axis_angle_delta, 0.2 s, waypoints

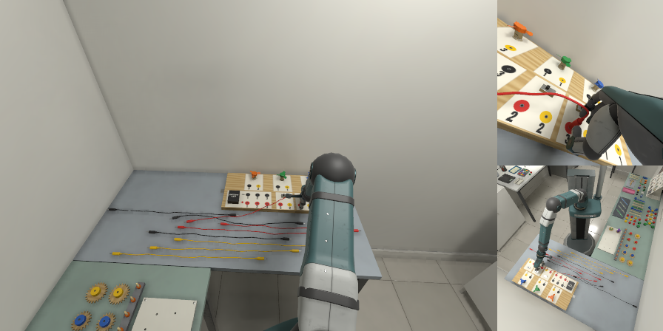R 610 -366 41, 8 1 -100, 77 -63 6, 11, tips 17 29 107, 18 66 108, 6 43 74. Base. Camera 20 141 873, 72 -29 -63, -37 -93 0

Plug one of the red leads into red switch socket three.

position: 0.0 -0.2 0.0; rotation: -0.54 0.35 0.77 15.5; gripper: 1.1; thumb: 0.0 0.0 0.0; index: 0.0 0.0 0.0; middle: 0.0 0.0 0.0
